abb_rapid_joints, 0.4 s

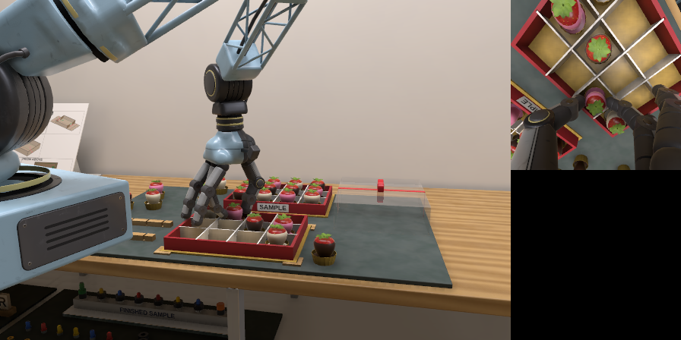R joints 50 56 68 125 -72 55 -91, 583 20 60, 1 -1 -100, -90 43 -2, 34, tips 0 -30 176, 30 103 172, 0 27 179, -30 103 172. Torso joints 548. Camera -206 -567 353, 81 54 -21, 55 -83 -2
MoveAbsJ [49.7,56.3,67.7,125.1,-71.7,55.2,-91.4], vmax, fine, tool0;
g_MoveTo 34.0;
Set_thumb [0.0,-30.1,175.9];
Set_index [30.3,102.9,172.0];
Set_middle [0.0,27.2,178.5];
Set_ring [-30.3,103.1,171.9];
Set_torso [548.1];

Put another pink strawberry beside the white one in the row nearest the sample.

MoveAbsJ [50.7,55.7,69.6,125.1,-70.3,56.5,-92.2], vmax, fine, tool0;
g_MoveTo 53.9;
Set_thumb [0.0,-41.0,176.0];
Set_index [30.3,115.9,164.0];
Set_middle [0.0,38.2,178.6];
Set_ring [-30.3,116.1,163.9];
